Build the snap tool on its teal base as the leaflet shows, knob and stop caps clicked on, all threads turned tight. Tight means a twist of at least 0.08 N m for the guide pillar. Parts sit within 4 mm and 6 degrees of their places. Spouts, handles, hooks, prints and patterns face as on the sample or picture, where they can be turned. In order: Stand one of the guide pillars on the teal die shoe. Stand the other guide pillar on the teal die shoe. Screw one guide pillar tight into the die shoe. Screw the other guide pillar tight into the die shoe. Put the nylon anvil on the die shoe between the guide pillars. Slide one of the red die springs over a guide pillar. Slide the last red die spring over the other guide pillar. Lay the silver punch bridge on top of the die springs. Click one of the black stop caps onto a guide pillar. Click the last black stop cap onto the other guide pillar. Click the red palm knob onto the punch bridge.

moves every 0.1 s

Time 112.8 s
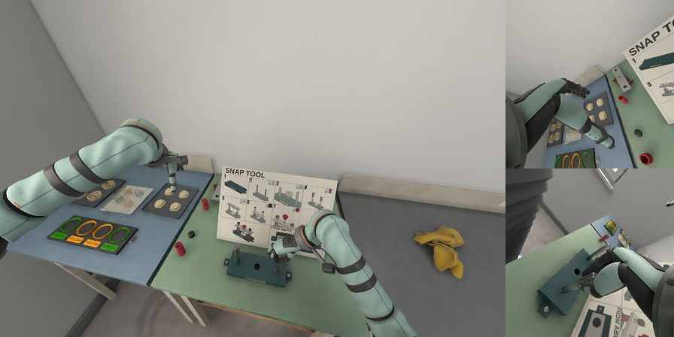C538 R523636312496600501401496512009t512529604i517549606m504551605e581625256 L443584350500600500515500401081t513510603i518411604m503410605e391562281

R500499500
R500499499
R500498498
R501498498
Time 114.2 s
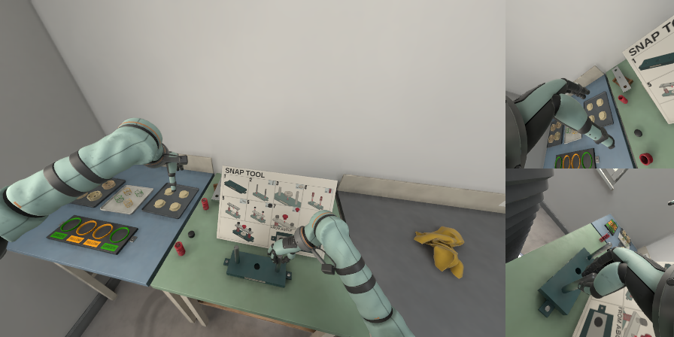C538 R523637312496600501401496512009t513528604i517548605m504550605e580626255 L443584350500600500515500401081t513510603i518411604m503410605e391562281

L505504495500507500500t500492501i500508501m500508500
L509506493500512500500t500489501i500511501m500512500
L511509491500515500500t500488500i500512500m500512500
L512511490500517500500t500489500i500511500m500512500
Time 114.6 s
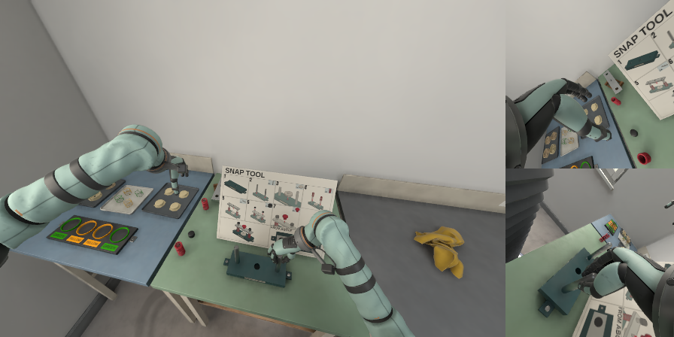C538 R523637312496600501401496512009t513528604i517548605m504550605e580626255 L447588347500600500498500400065t513499605i518423606m504422605e390565280

L513511490500518500500t500488500i500511500m500512500
L514510490500518499500t500486500i500512500m500512500
L513511490500517499500t500498500i500501500m500502500
L513511490500517500500t501487498i500507499m500504499
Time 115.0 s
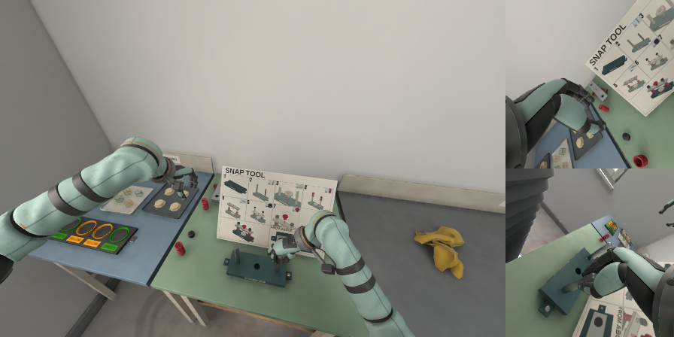C538 R523637312496600501401496512009t513528604i517548605m504550605e580626255 L453593343500600500471500404039t513487605i518435606m504435605e389571278

L513510490500518500500t500499500i500503500m500503500
L513511490500518500500t500497500i500505500m500505500
L513511491500518499500t500494499i500505499m500502500
L513511491500518499500t502475493i499516496m500508498
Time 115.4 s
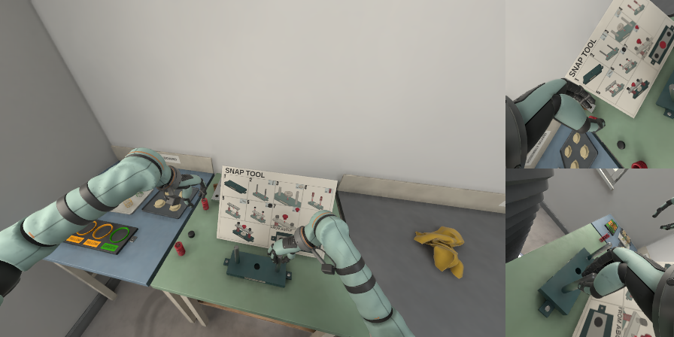C538 R523637312496600501401496512009t513528604i517548605m504550605e580626255 L459599339500600500446500416031t513482604i518439605m504438605e390576277

L512511491500518500500t500497500i500503500m500502500
L513510491500518500500t499507502i500495502m500500501
L513510490500517500500i501492502e508513500
L513511490500517500500
